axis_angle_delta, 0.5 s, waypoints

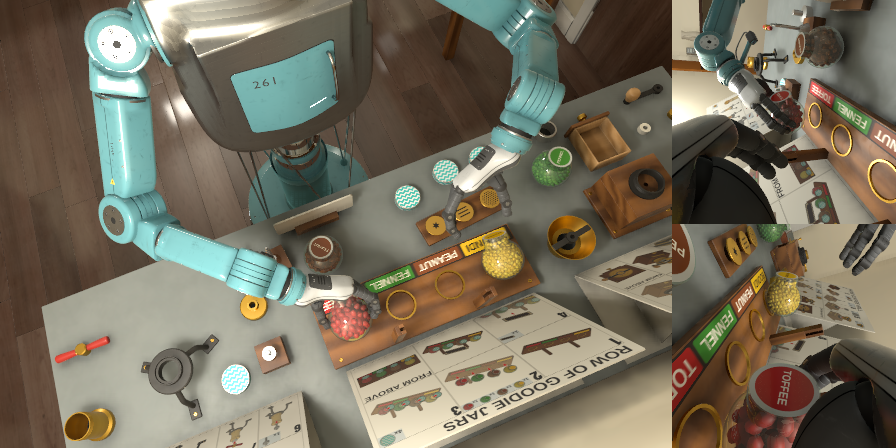R 562 -55 938, 53 11 -84, 10 98 18, 75, tips 16 2 125, 21 92 126, 4 93 125. L 509 221 1042, 64 -3 -77, 5 100 0, 85, tips 16 3 124, 21 -97 125, 4 -97 126. Base. Camera 714 -87 1853, -34 8 -94, 37 93 -6

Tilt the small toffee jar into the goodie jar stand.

right position: 0.0 0.0 -1.3; rotation: -0.37 -0.63 0.68 0.5; gripper: 6.1; thumb: 0.0 2.2 -0.1; index: -0.1 -1.4 0.1; middle: 0.1 -0.7 0.0
left position: 0.0 0.0 0.0; rotation: -0.70 -0.45 -0.55 0.1; thumb: 0.0 0.0 0.0; index: 0.0 0.0 0.0; middle: 0.0 0.1 0.0
base: 0.0 0.0 0.0
